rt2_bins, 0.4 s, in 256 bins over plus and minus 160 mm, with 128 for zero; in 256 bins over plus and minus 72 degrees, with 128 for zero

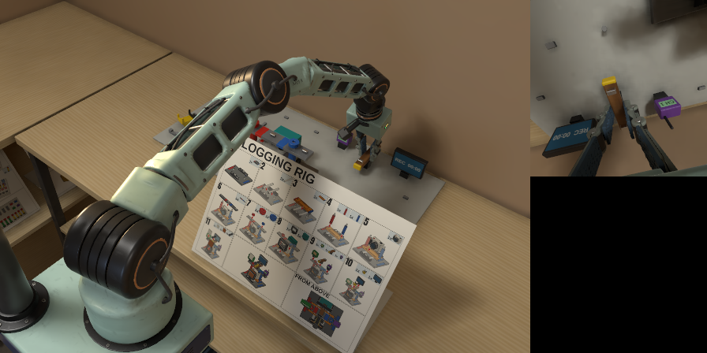R 807 -27 58, 35 0 -94, 0 100 0, 21. Base. Camera -197 -388 912, 60 41 -69, 61 -79 5

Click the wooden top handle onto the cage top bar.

0 122 133 176 128 128 128 255 128 128 128
